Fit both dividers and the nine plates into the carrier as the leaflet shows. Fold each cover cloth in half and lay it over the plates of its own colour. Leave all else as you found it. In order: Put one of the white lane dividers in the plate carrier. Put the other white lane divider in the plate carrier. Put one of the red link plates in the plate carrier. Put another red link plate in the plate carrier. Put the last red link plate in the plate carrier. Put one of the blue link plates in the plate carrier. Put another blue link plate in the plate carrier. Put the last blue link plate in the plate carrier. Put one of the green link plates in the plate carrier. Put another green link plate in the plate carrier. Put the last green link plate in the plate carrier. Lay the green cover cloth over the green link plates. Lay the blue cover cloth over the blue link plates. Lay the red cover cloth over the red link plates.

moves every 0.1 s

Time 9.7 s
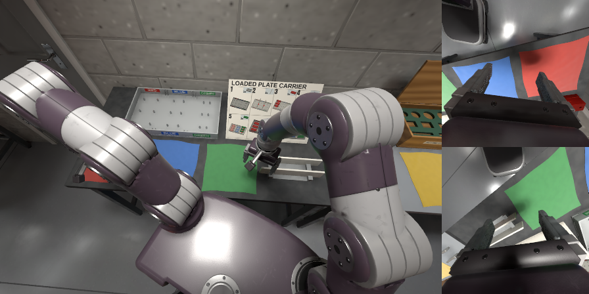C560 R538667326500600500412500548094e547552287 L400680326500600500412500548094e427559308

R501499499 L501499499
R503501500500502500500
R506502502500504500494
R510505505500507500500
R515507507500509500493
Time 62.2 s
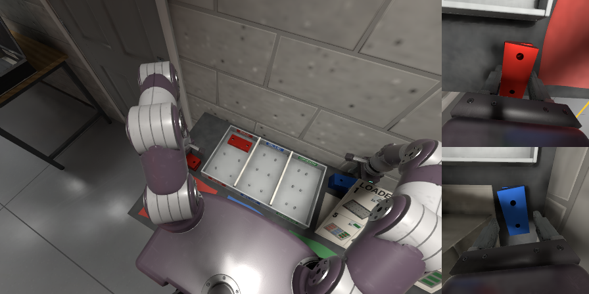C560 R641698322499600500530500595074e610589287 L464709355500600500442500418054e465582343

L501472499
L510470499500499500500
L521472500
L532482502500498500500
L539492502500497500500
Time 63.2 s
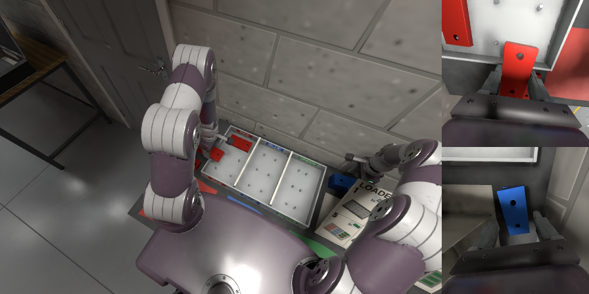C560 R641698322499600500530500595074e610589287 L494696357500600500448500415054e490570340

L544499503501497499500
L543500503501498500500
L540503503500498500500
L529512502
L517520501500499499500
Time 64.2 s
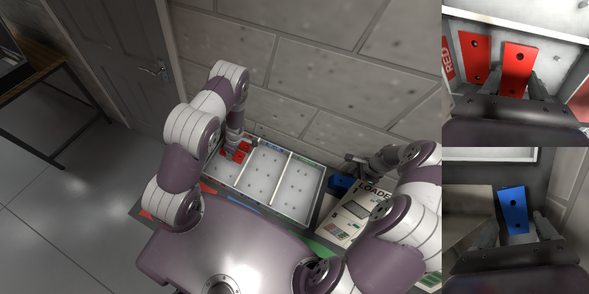C560 R641699322499600500530500595074e610590287 L517706358500600500452500412054e507581340

L499499499
L499499499
L498501499
L498502499
L498503499
L499503500
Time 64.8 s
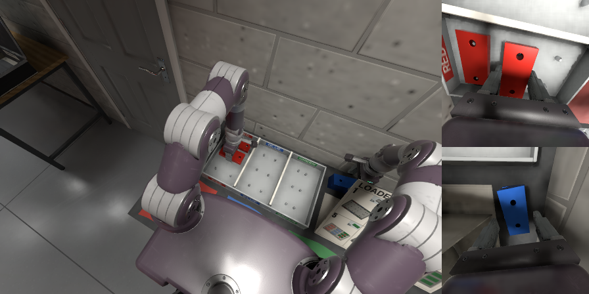C560 R641699322499600500530500595074e610590287 L517708358500600500452500412054e507582341

L499504500
L500504499
L500504499
L499503499
L499503500
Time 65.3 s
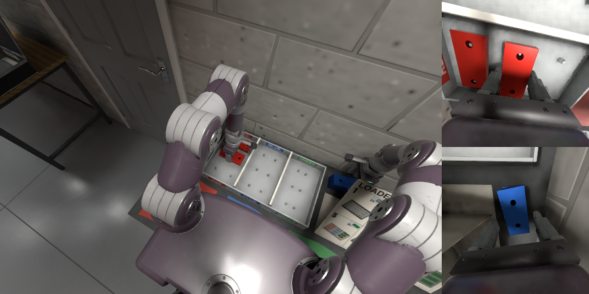C560 R641699322499600500530500595074e610590287 L517711358500600500452500412054e507585341

L499503499
L500503499
L500504499
L500504500
L499503500
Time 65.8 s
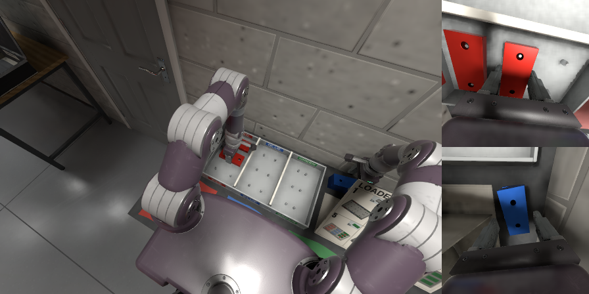C560 R641699322499600500530500595074e610590287 L517714358500600500452500412054e508588342

L499503500
L499504500
L499498500500500500500
hold
hold
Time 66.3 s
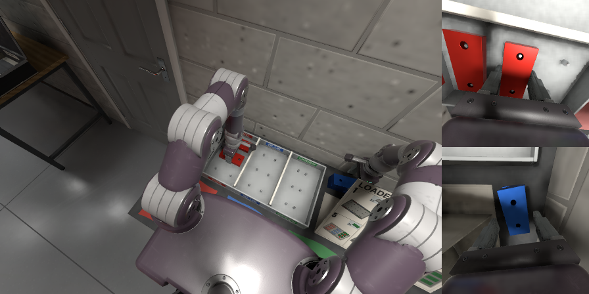C560 R641699322499600500530500595074e610590287 L516714358500600500452500412054e508588343

hold
hold
hold
L500499499500500500514
L500499499500500500509
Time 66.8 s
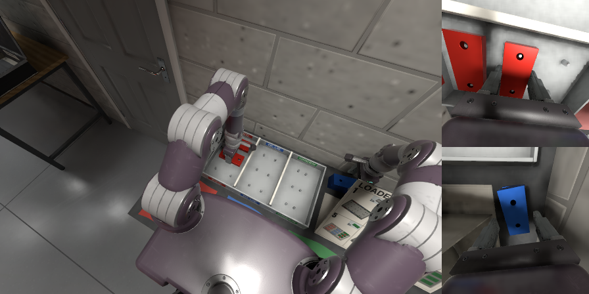C560 R641699322499600500530500595074e610590287 L517714358500600500452500412059e508588342

hold
hold
hold
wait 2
L499494499
L499487499
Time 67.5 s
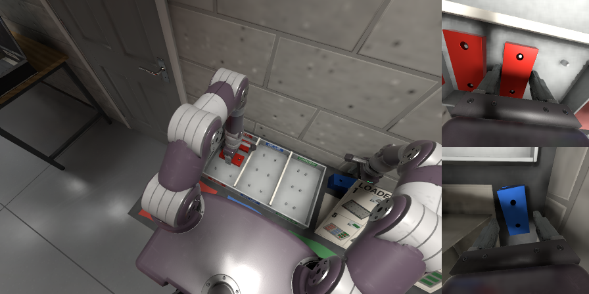C560 R641699322499600500530500595074e610590287 L517714358500600500452500412063e508588342

L499479499
L497473499
L489471499
L479474498500500500503
L468484497
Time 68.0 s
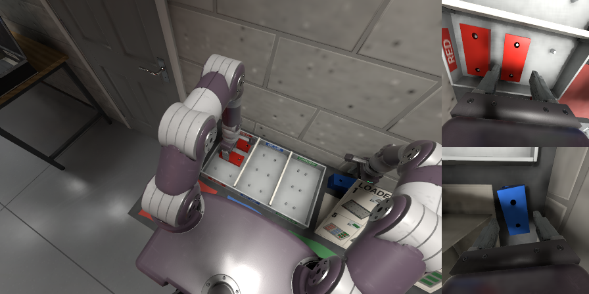C560 R641699322499600500530500595074e609590287 L512701358500600501452501412066e503575339

L460494496
L457499495
L456500495500501500504
L456500495
L456500495
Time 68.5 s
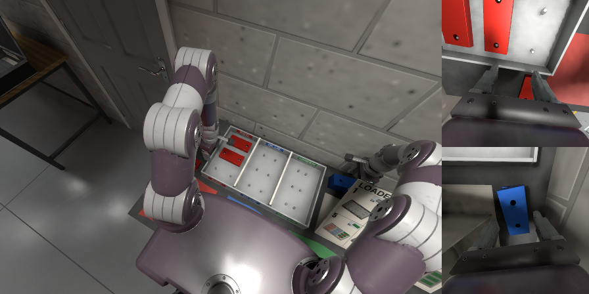C560 R641699322499600500530500595074e610590287 L491699356501600501451501413070e487572341

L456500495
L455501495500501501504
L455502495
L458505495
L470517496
